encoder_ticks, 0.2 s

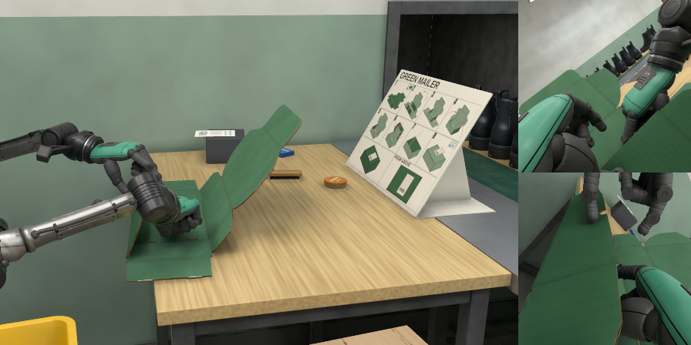R joints 5 20 -5 105 64 -62 -65, 471 -134 742, 27 22 -94, 39 87 31, 0, tips 33 77 96, 28 111 121, 6 40 64, -10 38 59, -22 38 55. L joints -2 14 -34 124 5 -34 1, 427 -51 831, 47 -36 -81, -64 49 -59, 32, tips 16 -15 124, 15 -80 125, 6 -44 75, -10 -40 66, -21 -39 60. Torso joints 226. Base. Camera 231 -1189 1211, 34 89 -29, 93 -36 0
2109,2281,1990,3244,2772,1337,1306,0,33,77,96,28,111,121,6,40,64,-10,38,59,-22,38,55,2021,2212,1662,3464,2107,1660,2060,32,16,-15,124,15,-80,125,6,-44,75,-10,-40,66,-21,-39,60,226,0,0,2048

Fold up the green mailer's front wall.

2112,2284,1983,3241,2762,1331,1308,0,33,77,95,31,100,124,5,40,64,-10,37,59,-22,38,55,2057,2182,1661,3421,2100,1625,2061,14,14,-23,124,15,-80,125,6,-43,75,-10,-41,66,-21,-39,60,226,0,0,2048
